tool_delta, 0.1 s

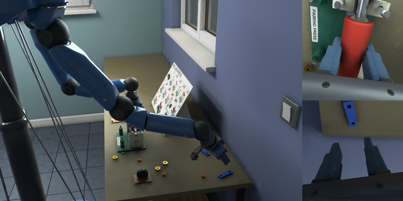R 285 761 1029, 50 82 29, -50 0 86, 39. L -117 757 1363, 0 100 0, 99 0 15, 37. Base. Camera 868, -1 42 91, 100 3 0

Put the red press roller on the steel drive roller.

R500500500 L500499505500500500492 B500500500
